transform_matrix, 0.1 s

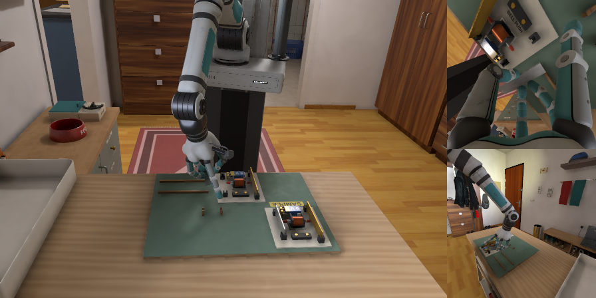R 570 38 73, -35 14 -93, 15 -97 -20, 23, tips 0 -19 145, 98 -32 141, 11 17 146, -11 17 146, -97 -32 142. Base. Camera 1459 221 618, -88 -14 -46, -18 98 4
matrix: 0.924 0.150 -0.352 0.570 0.211 -0.967 0.141 0.038 -0.319 -0.204 -0.925 0.073; gripper: 0.023; thumb: 0.000 -0.019 0.145; index: 0.098 -0.032 0.141; middle: 0.011 0.017 0.146; ring: -0.011 0.017 0.146; little: -0.097 -0.032 0.142
base: 0.000 0.000 0.000

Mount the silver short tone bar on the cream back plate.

matrix: 0.918 0.090 -0.387 0.565 0.271 -0.853 0.446 0.060 -0.290 -0.515 -0.807 0.073; gripper: 0.009; thumb: 0.000 -0.013 0.143; index: 0.100 -0.032 0.141; middle: 0.010 0.009 0.142; ring: -0.008 0.009 0.142; little: -0.100 -0.033 0.140
